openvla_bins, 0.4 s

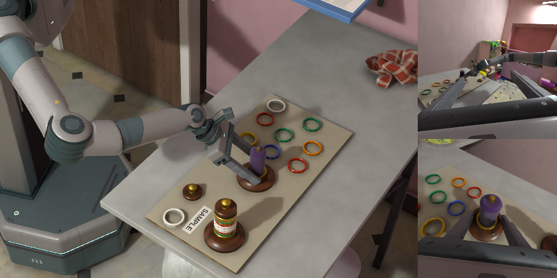R 133 83 1947, 72 54 44, -12 72 -69, 77. L -48 -449 2085, -5 77 -64, -94 -25 -22, 128. Camera 1510, 1 -69 -72

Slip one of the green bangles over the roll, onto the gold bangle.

102 108 131 128 124 125 153 128 128 128 128 128 128 255
